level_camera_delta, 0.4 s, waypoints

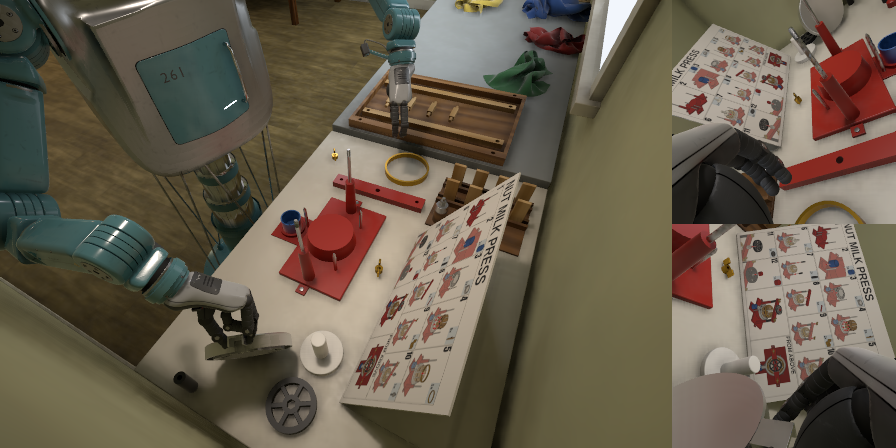R -189 536 208, 6 92 -39, 99 0 15, 10, tips 15 28 124, 16 63 125, 7 45 63. L 118 551 766, 0 100 0, -4 0 100, 61, tips 15 -9 125, 21 -84 125, 4 -84 125. Base. Camera 1482, -5 78 63, 100 6 0

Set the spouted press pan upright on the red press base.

R498499512497500500490t503518495i503482494m500500500 L500500500500500500501t500500500i500500500m500500500 B500500500
